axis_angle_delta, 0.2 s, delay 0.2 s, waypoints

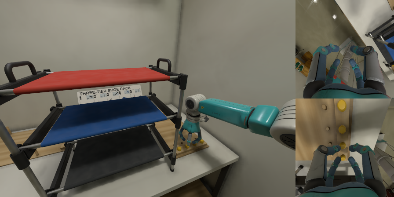R 464 -422 77, -1 0 -100, -64 77 1, 32, tips 0 -23 123, 23 0 123, 0 23 123, -23 0 123. L 332 270 504, 0 19 -98, 100 0 0, 40, tips 0 27 123, 27 0 123, 0 -27 123, -26 0 123. Base. Head -26 23. Camera 160 -40 498, 83 -40 -39, -43 -90 0

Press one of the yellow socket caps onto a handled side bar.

right position: 0.0 0.0 -0.2; rotation: 0.60 -0.75 0.27 0.6; gripper: 3.2; thumb: 0.0 0.0 0.0; index: 0.0 0.0 0.0; middle: 0.0 0.0 0.0; ring: 0.0 0.0 0.0
left position: 0.0 -0.1 0.0; rotation: -0.20 0.42 -0.88 0.2; gripper: 4.1; thumb: 0.0 0.0 0.0; index: 0.0 0.0 0.0; middle: 0.0 0.0 0.0; ring: 0.0 0.0 0.0
base: 0.0 0.0 0.0
head: 0.2 0.0
